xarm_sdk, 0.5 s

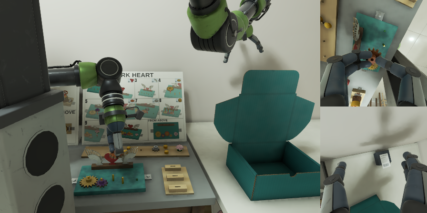R 729 -423 349, 56 -20 -81, 21 -91 37, 126, tips 0 -75 146, 12 74 147, -12 74 147. L 199 -81 97, 2 -2 -100, -83 -56 -1, 6, tips 0 12 129, 12 -12 130, -12 -11 130. Base. Camera -356 -356 463, 91 24 -33, 27 -96 3
right.set_servo_cartesian([729.0, -423.2, 348.6, 155.6, -27.6, 24.6])
right.set_gripper_position(850)
right.move_thumb(0.0, -74.9, 145.6)
right.move_index(11.5, 73.6, 146.7)
right.move_middle(-11.5, 73.6, 146.7)
left.set_servo_cartesian([198.9, -81.2, 97.1, -179.6, -1.4, -56.1])
left.set_gripper_position(44)
left.move_thumb(0.0, 12.1, 128.7)
left.move_index(11.5, -11.5, 130.2)
left.move_middle(-11.5, -11.5, 130.4)
base.move(0.0, 0.0, 0.0)

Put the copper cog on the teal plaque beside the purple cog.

right.set_servo_cartesian([729.6, -423.5, 348.1, 155.6, -27.6, 24.6])
left.set_servo_cartesian([177.8, -76.4, 47.3, -179.7, -0.1, -57.4])
left.set_gripper_position(18)
left.move_thumb(0.0, 10.8, 127.9)
left.move_index(11.5, -10.2, 129.3)
left.move_middle(-11.5, -10.0, 129.8)
base.move(0.1, 0.0, 0.0)
